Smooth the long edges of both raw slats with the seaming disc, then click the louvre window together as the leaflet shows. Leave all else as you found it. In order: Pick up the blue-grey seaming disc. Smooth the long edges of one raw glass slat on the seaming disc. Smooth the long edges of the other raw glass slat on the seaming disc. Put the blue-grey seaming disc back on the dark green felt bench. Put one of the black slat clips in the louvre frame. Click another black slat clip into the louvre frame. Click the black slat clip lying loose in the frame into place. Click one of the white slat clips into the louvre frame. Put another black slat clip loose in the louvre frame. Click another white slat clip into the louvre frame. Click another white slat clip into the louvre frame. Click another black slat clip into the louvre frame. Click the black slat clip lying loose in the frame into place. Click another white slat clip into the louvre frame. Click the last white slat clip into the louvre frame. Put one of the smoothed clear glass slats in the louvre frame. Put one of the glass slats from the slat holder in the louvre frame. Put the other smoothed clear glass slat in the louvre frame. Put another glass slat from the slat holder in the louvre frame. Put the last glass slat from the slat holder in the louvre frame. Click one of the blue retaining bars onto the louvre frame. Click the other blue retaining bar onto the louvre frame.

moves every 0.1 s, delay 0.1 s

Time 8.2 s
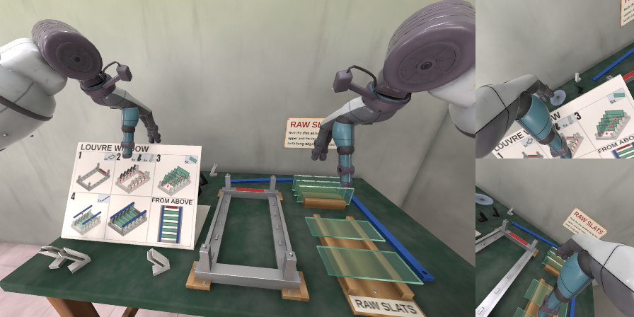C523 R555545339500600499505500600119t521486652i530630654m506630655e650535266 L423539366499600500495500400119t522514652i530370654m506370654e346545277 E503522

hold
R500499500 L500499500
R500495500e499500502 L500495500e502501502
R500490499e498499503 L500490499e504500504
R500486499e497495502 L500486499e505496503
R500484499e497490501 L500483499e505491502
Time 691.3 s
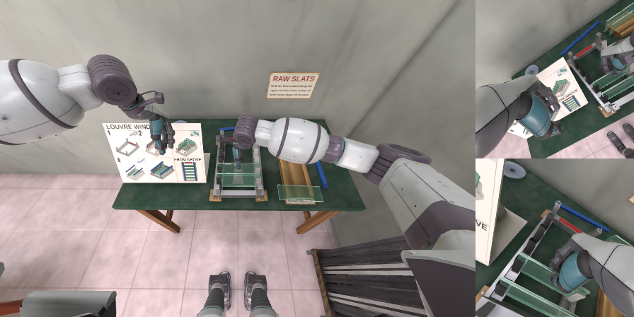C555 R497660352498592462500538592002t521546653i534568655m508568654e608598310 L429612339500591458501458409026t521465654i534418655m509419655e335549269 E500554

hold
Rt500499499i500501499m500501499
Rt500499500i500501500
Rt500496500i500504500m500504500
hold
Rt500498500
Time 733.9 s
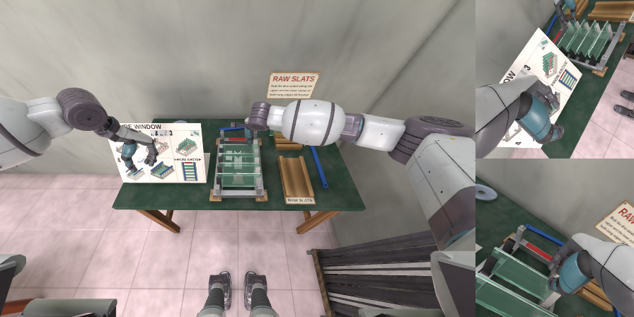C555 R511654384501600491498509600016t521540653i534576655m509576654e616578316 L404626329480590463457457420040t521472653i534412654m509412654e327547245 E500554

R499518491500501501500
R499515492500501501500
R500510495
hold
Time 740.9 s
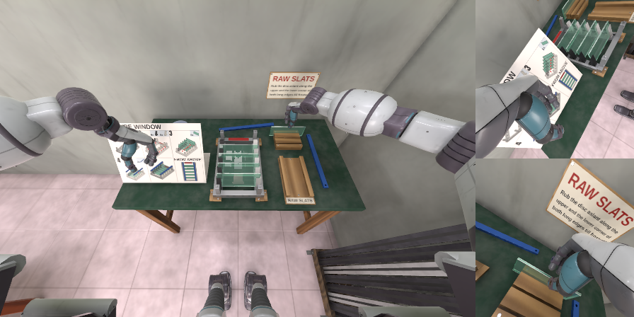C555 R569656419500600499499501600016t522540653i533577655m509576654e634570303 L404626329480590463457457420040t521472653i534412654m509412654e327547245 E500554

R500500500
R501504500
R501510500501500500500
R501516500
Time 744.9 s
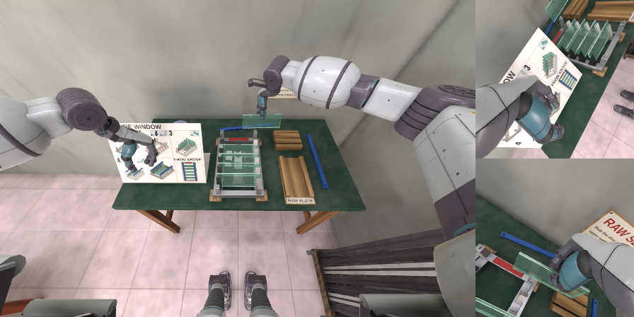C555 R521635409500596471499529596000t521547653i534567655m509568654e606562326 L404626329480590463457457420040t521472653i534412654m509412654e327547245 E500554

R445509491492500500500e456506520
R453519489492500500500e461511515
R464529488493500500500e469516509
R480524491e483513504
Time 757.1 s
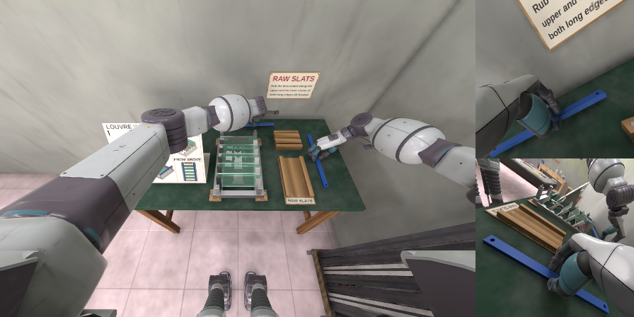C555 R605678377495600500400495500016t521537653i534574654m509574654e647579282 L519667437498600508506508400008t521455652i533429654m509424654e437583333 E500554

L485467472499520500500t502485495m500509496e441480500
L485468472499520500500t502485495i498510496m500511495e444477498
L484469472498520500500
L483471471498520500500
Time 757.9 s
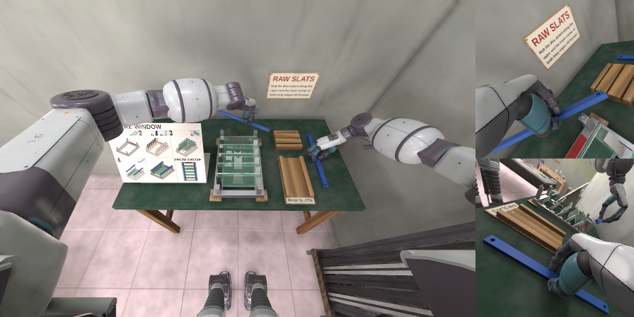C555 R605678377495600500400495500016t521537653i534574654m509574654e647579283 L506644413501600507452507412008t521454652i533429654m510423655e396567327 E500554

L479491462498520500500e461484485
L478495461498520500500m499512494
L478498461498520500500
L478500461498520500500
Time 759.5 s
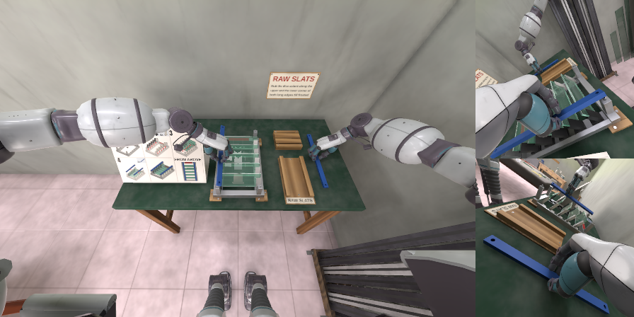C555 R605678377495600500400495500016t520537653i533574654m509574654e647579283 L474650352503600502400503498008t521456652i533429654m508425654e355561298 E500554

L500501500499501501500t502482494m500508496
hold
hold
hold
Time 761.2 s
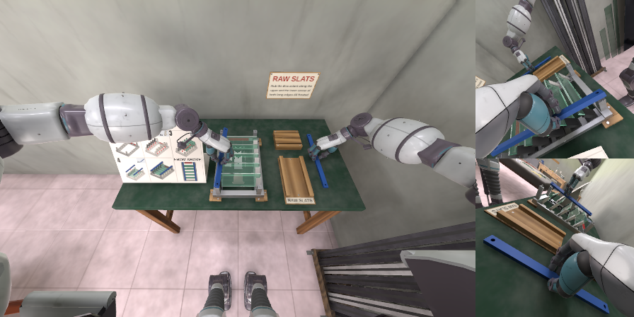C555 R605678377495600500400495500016t520538653i533574654m509574654e647579283 L475650352493600501400493501008t521454652i533428654m509423655e359558303 E500554

L499509500
L499511500
hold
hold
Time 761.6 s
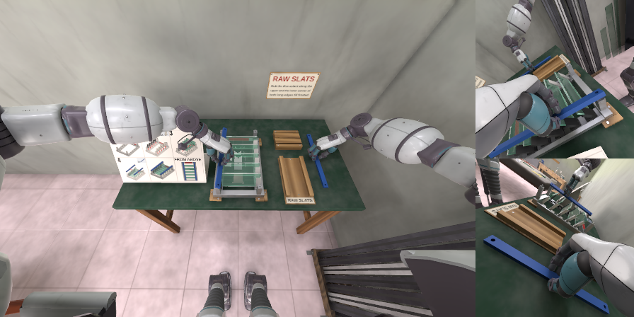C555 R605678378495600500400495500016t520537653i533574654m508574654e647579283 L475651352494600501400494500008t521454652i533428654m509423654e359559304 E500554

L499503501
L500499501
L500496501e500494501
L500492501
hold
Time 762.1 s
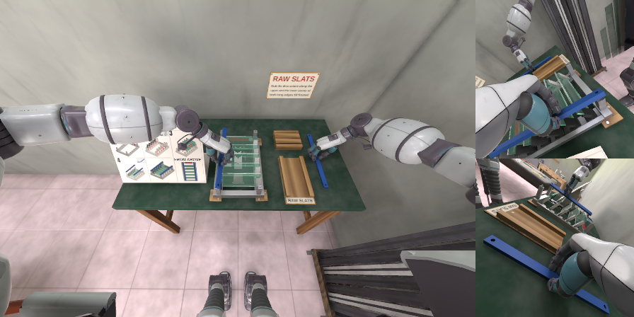C555 R605678377495600500400495500016t520538653i533574654m508574654e647579282 L475650352493600501400493500008t521454652i533428654m509423654e359558303 E500554

hold
hold
hold
hold
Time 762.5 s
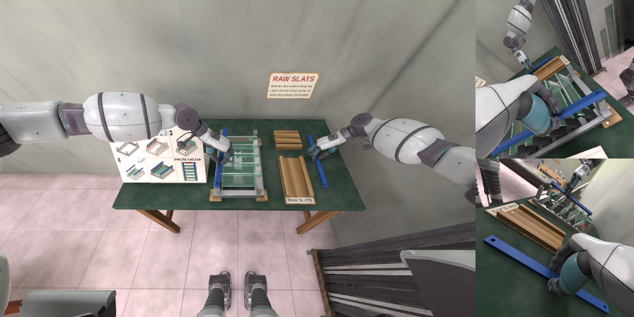C555 R605678377495600500400495500016t520537653i533574654m508574654e647579283 L475649352493600501400493501008t521454652i533428654m509423655e359557303 E500554

hold
L500501504498497501500
L500503506497495502500
L500504505
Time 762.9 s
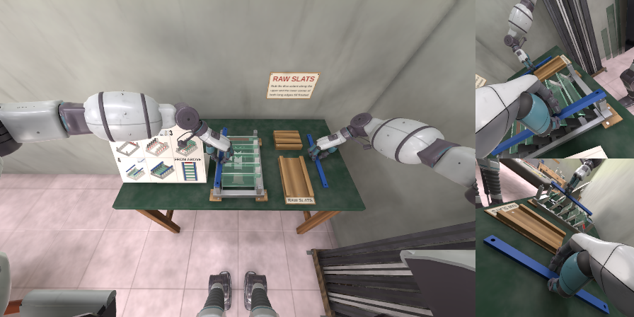C555 R605678377495600500400495500016t520537653i533574654m508574654e647579283 L475649353492600499400492498008t521454652i533428654m509423655e359557304 E500554

L501505502
L500505501
L500507500
L499508500
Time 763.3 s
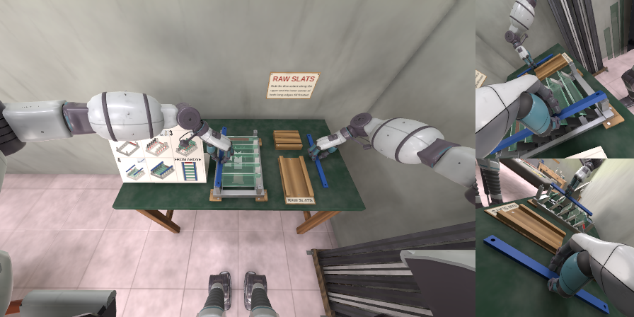C555 R605678378495600500400495500016t520537653i533574654m508574654e647579283 L475650354492600498400492496008t521454652i533428654m509423655e360558305 E500554

Rt500521494 L499510500
L498510501
Lt503485495m500511495
L497509501499500501500
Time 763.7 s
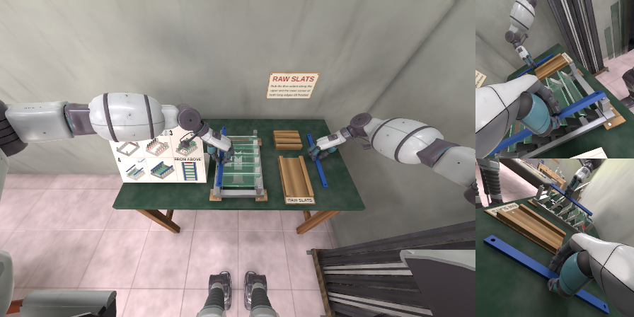C555 R605678378495600500400495500016t520538653i533574654m508574654e646579283 L475651354492600498400492496007t521453651i533427655m509422655e360558305 E500554

hold
L497508500
L497504500
L497501500
L498497500
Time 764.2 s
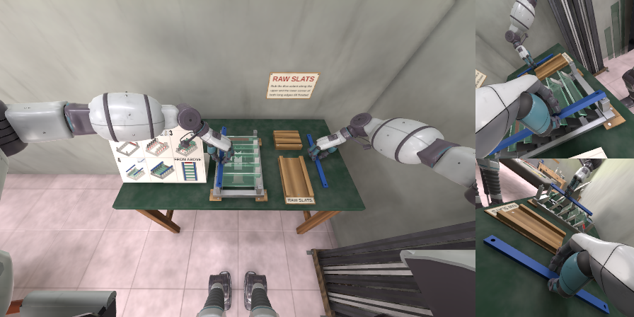C555 R605678377495600500400495500016t520538653i533574654m508574654e647579283 L475651353492600498400492496008t521453651i533427655m509422655e360558305 E500554

L498494500
L499494501
hold
hold
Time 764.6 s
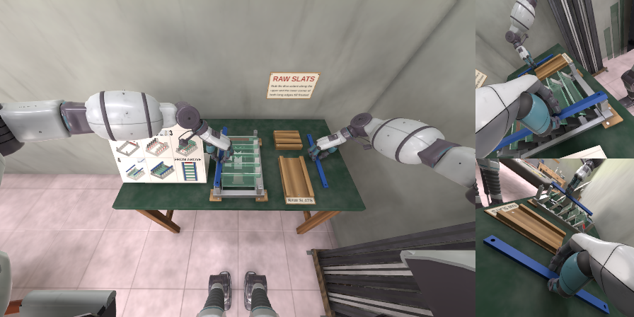C555 R605678377495600500400495500016t520537653i533574654m508574654e647579283 L474649353491600497400491496008t521453651i533428654m510422655e360557304 E500554

hold
L500499497502496505500
L499497494504493509500e504483506
L500497495503495507500
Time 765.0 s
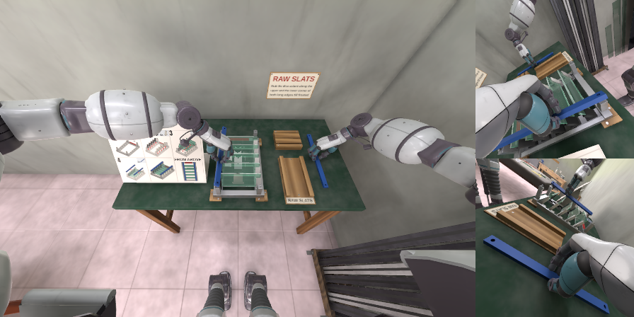C555 R605678377495600500400495500016t520537653i533574654m508574654e647579283 L474648352487599499401487493008t521453651i533428654m510422655e360556305 E500554

L500501498501498503500
L500506500
L500507501
L500508501
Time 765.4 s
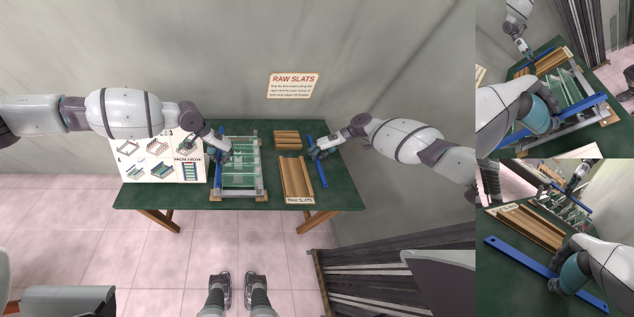C555 R605678377495600500400495500016t520537653i533574654m508574654e647579283 L474649352483598500402483489008t521453651i533428654m510422655e361554306 E500554

L501508501
hold
hold
hold
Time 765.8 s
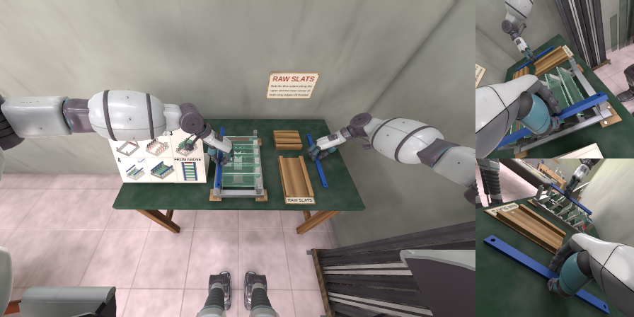C555 R605678377495600500400495500016t520538653i533574654m508574654e647579283 L474650352483599500402483489008t521453651i533428654m510422655e362554307 E500554

L498505500t504481493i499512496m498513494
L498508500t505478491i498514495m498515493
L498511500t505477491
L498514501
L498516501t504477491i498514495
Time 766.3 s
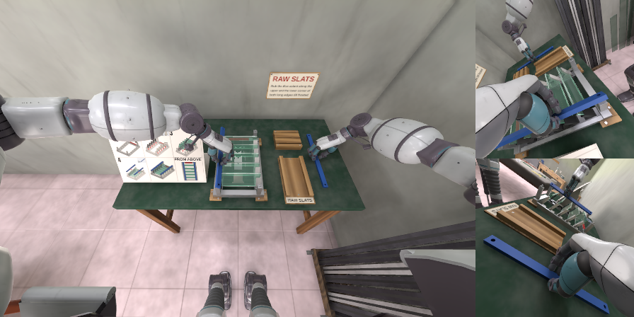C555 R605678378495600500400495500016t520538653i533574654m508574654e646579284 L474651353483599500402484489007t520453651i533429654m509422655e362555307 E500554

L498518501
L497519501
L497518501
L497514501
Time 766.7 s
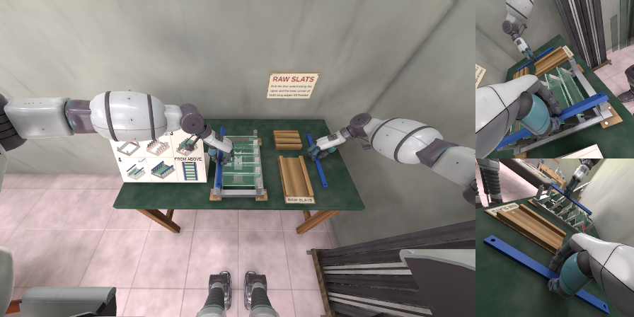C554 R605678378495600500400495500016t519538653i533574654m508574654e646580284 L475651353484599501402484489008t520455652i534431654m509424654e362556308 E500554

L497509501
L497505501
L497501501e499496501
L498500501
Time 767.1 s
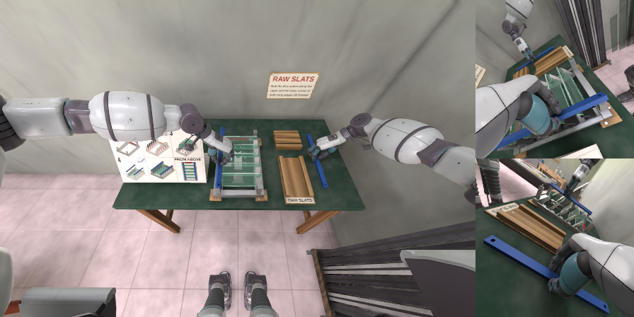C555 R605678377495600500400495500016t519538653i533574654m508574654e647579283 L474651352483599500402483489007t520454651i534430654m509423654e361555307 E500554

hold
hold
L498505501
L498508501
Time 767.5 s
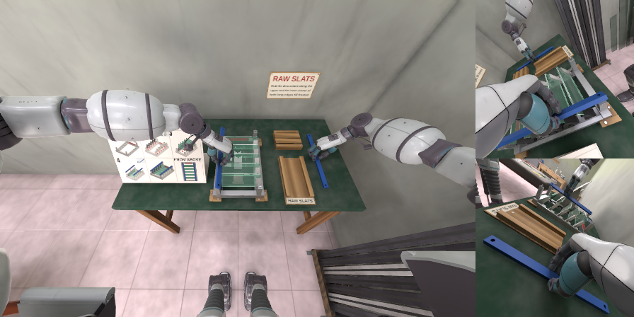C555 R605678377495600500400495500016t520538653i533574654m508574654e647579282 L474650351483599500402483489007t520453651i534429655m509422655e361554306 E500554

L498512501
L498516501
L498519501
L497522501
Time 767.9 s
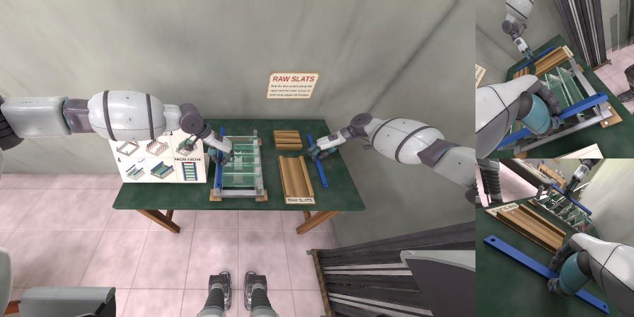C555 R605678378494600500400494500016t520537653i533574654m508574654e646579283 L474651352484599501402484489007t520454651i534430654m509423654e361555307 E500554

L497522501
hold
L496518501
L496514501
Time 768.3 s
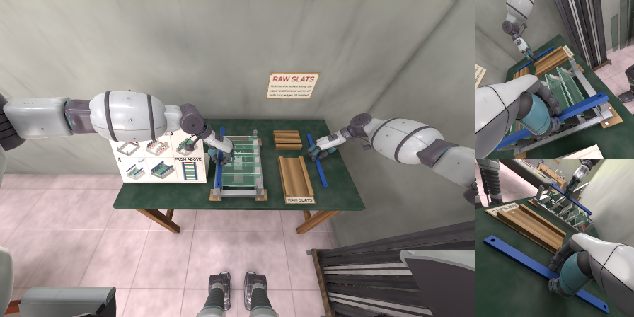C554 R605678378494600500400494500016t519538653i533574654m508574654e646579284 L475651353484599501402484489008t519456652i534431654m509424653e362555308 E500554

L496511501
L497507501
L497503501
L497501501
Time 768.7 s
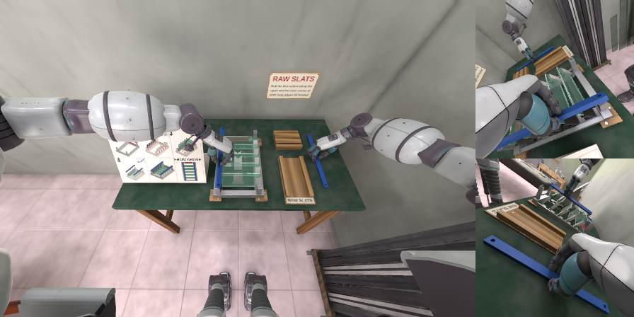C555 R605678377495600500400495500016t519538653i533574654m508574654e647579283 L474650352483599500402484489008t520455652i534430654m509424654e361555307 E500554

L498500501
hold
hold
L498498500e501494500
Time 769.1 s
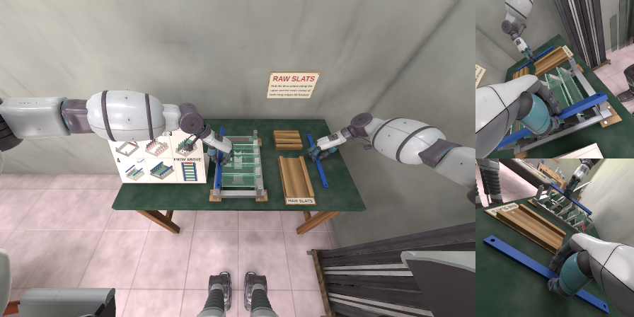C555 R605678377495600500400495500016t520538653i533574654m508574654e647579282 L474650351483599500402483489007t520453651i534429655m509422655e361555306 E500554

L498495500
L499492501
L500494500
L500496500
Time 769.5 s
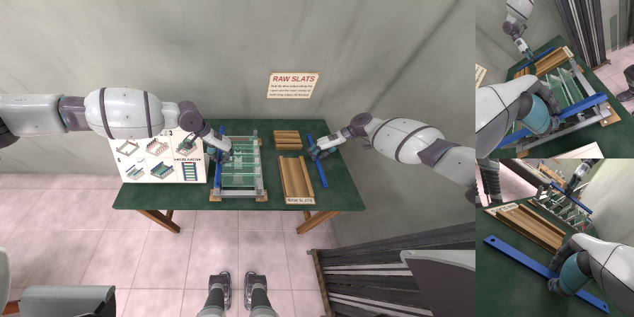C555 R605678377494600500400494500016t520537653i533574654m508574654e647579283 L474648352483599500402483489007t520453651i534429655m509422655e361552306 E500554

hold
hold
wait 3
L501502500
hold
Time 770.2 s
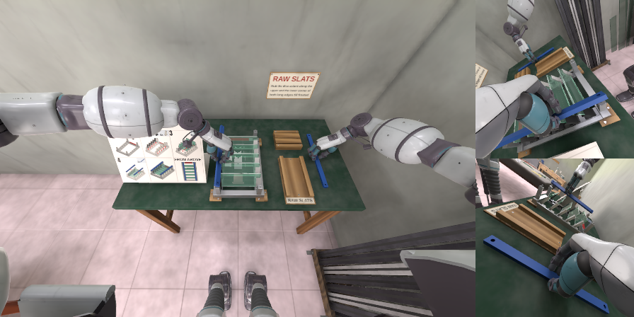C555 R605678377495600500400495500016t520537653i533574654m508574654e647579283 L474647352483598500402483489007t520453651i534429655m509422655e361552306 E500554

L500502500
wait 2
L500501500
L500502500501499500500
L500503500
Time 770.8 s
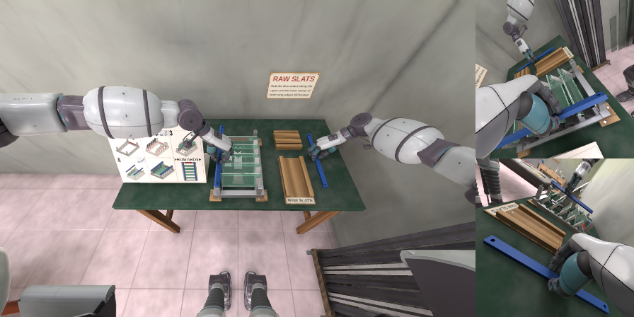C555 R605678377495600500400495500016t520537653i533574654m508574654e647579283 L474647352483598500402483489007t520453651i534429655m509422655e361553306 E500554

L500504500
L500505500
L501507500
L501508500
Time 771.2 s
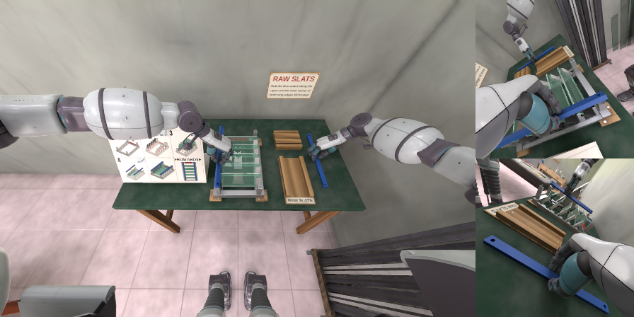C555 R605678377495600500400495500016t520537653i533574654m508574654e647579283 L473648352483598501402483488007t520453651i534429655m509422655e361553306 E500554

L500508501
hold
L498505500
hold
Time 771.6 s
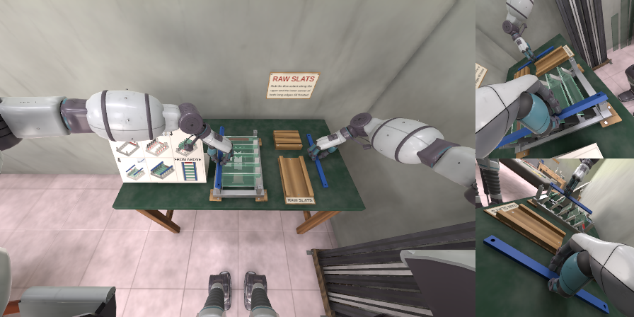C555 R605678378495600500400495500016t519538653i533574654m508574654e647579283 L474650352483599501402483488007t520452651i534428655m509422655e361554306 E500554

hold
L498501501
L498497501
L498493500
L499491500
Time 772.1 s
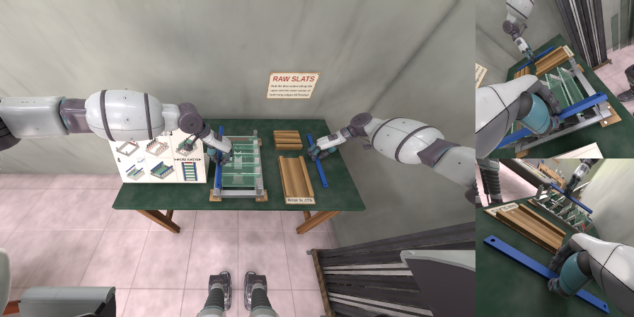C555 R605678377495600500400495500016t520538653i533574654m508574654e647579283 L474649351483599501402483488007t520452651i534428655m509422655e361554306 E500554

L501494500
L501498501
hold
hold
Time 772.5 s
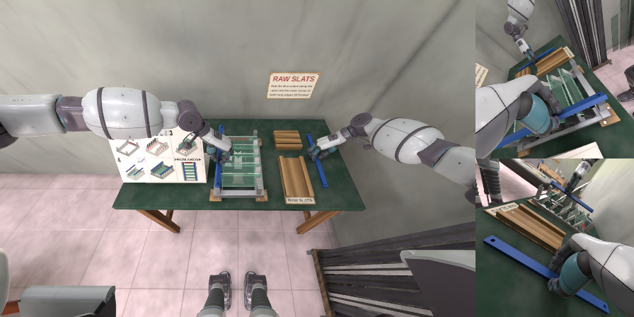C555 R605678377495600500400495500016t520538653i533574654m508574654e647579283 L474647352483598501402483488007t520452651i534428655m509422655e360553305 E500554

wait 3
L501499500
hold
L500500501
L500501501
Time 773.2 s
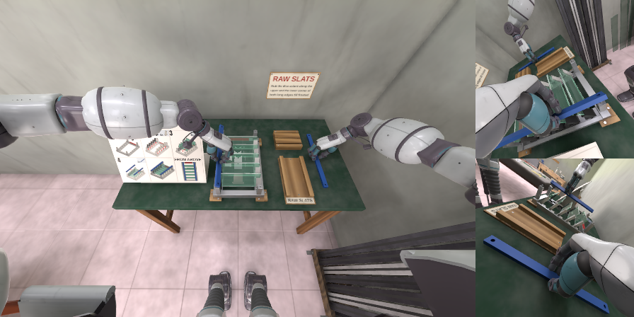C555 R605678377495600500400495500016t520538653i533574654m508574654e647579283 L474647351483598501402483488007t520452651i534428655m509422655e360553306 E500554

hold
L500501501499500499500
L500502501499500498500
L499504501499500497500
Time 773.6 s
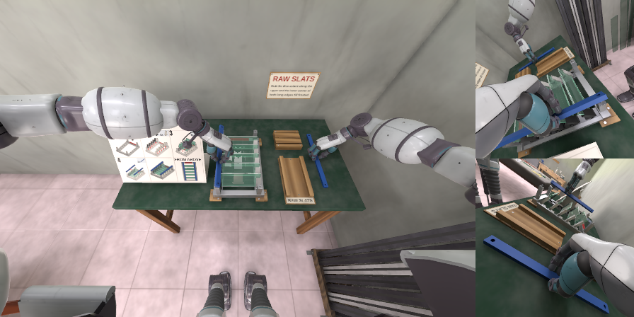C555 R605678377495600500400495500016t520538653i533574654m508574654e647579283 L473647352484599500402484488007t520452651i534428655m509422655e360553305 E500554

L500504501
L500505501
L501505501e502499503
L501507500e502499502
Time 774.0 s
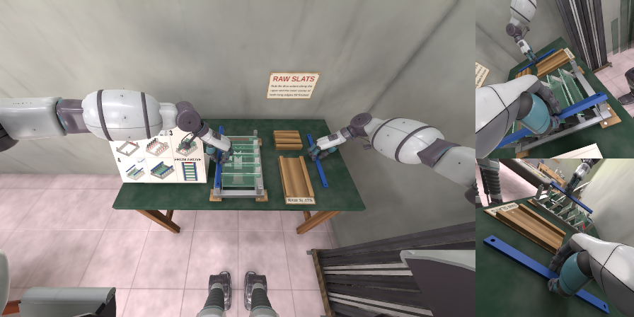C555 R605678377495600500400495500016t519538653i533574654m508574654e647579283 L474649352486599499402486489007t520452651i534428655m509422655e360554305 E500554

L501507500
L499507501
hold
hold
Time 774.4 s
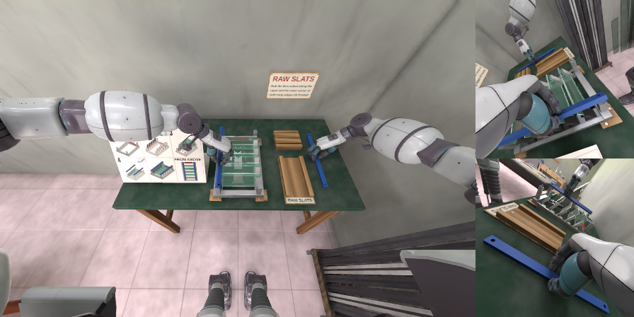C555 R605678378494600500400494500016t519538653i533574654m508574654e646579283 L474650352486599500402486489007t520452651i534428655m509422655e360555305 E500554

L498500501
L498496501
L499493501
L500491501
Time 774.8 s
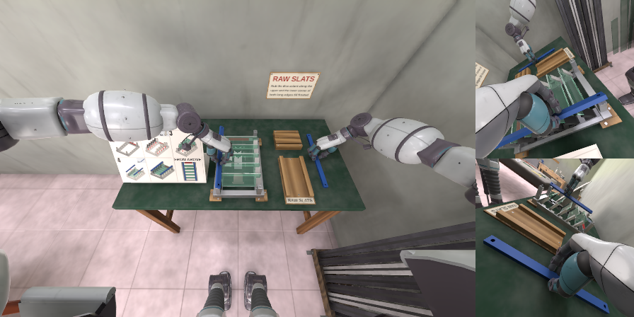C555 R605678377495600500400495500016t519538653i533574654m508574654e647579283 L474649352486599500402486489007t520452651i534428655m509422655e360554305 E500554

L500494500
hold
hold
L501500501
hold
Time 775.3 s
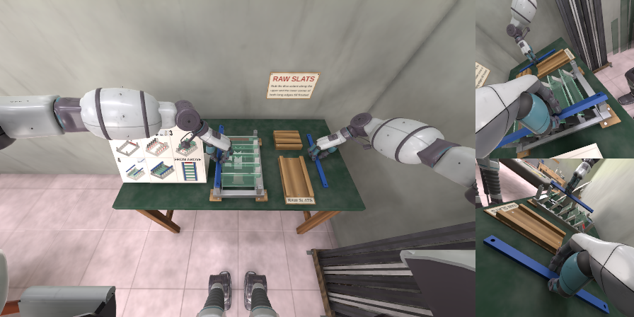C555 R605678377495600500400495500016t519538653i533574654m508574654e647579283 L473647352486599499402486489007t520452651i534428655m509422655e360553305 E500554

hold
hold
L501500501
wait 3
Rt502521494 L499501500
L499503500499500499500
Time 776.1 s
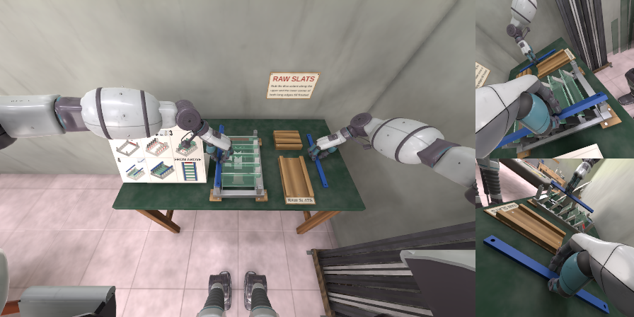C555 R605678377495600500400495500016t519538653i533574654m508574654e647579283 L474647352486599499402486489007t520452651i534428655m509422655e360553305 E500554

L499504500
L500505501
L500505501
L501506500
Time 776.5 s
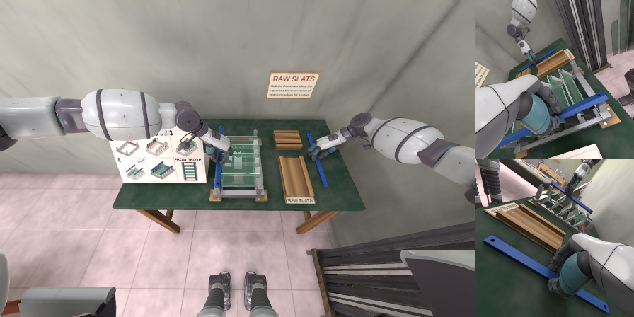C555 R605678377495600500400495500016t520538653i533574654m508574654e647579283 L473649352487599499402487489007t520452651i534428655m509422655e360554304 E500554

L501507500
L500508500
hold
hold
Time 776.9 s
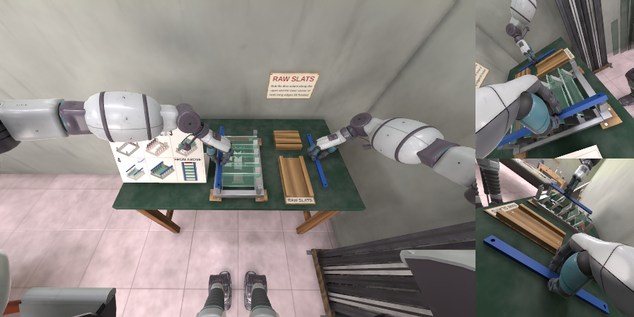C555 R605678378494600500400495500016t520538653i533574654m508574654e646579283 L474650352487599499401487489007t520452651i534428655m509422655e360555305 E500554

L498501501
L498497501
L499493501
L499491501t503478491i497516493
L500493501
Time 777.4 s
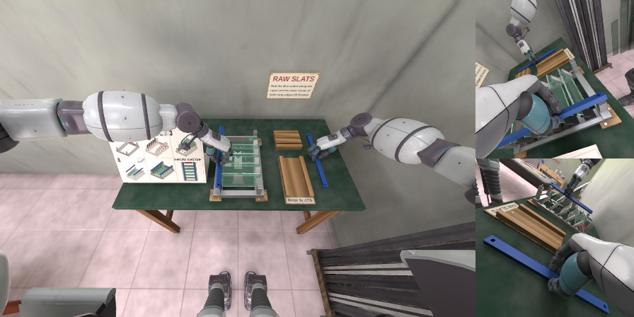C555 R605678377495600500400495500016t520537653i533574654m508574654e647579283 L473648352487599499402487489007t520452651i534428655m509422655e359554304 E500554

hold
hold
hold
L500502501500498498500
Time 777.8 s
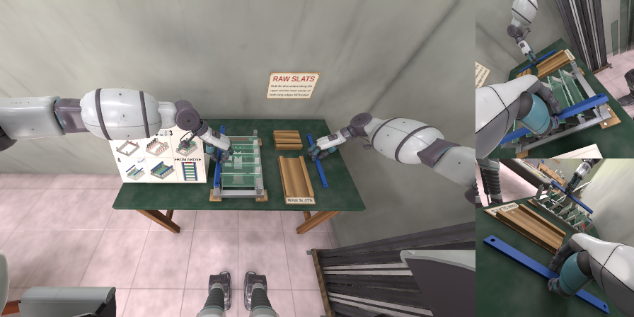C555 R605678377495600500400495500016t520538653i533574654m508574654e647579283 L473647352487599498402487489007t519452651i534429655m509422655e359554304 E500554

L500503501499497496500
L500504500
L501504501500499498500
L501506500e500500500
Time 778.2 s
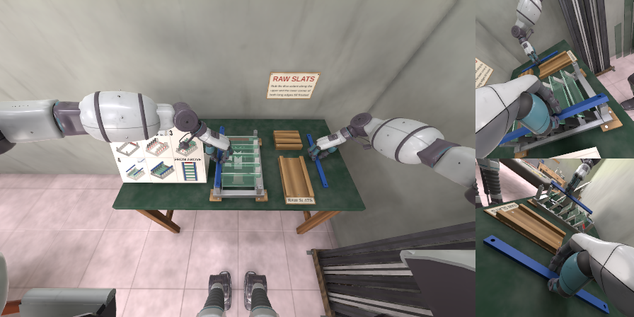C555 R605678378495600500400495500016t520537653i533574654m508574654e647579283 L474648352490600497401490486007t519452651i534429655m509422655e358555303 E500554

L500507500
L500507500
L500507501
hold
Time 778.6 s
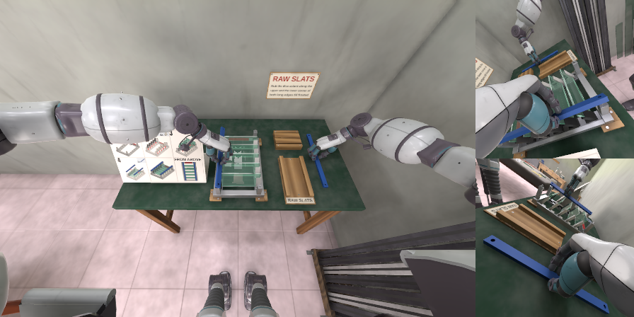C555 R605678378495600500400495500016t520538653i533574654m508574654e647579283 L474650352491600498401491486007t519452651i534429655m509421655e358556303 E500554

hold
L499506500
L499509500
L499512501
L499515501t505477491i497514494
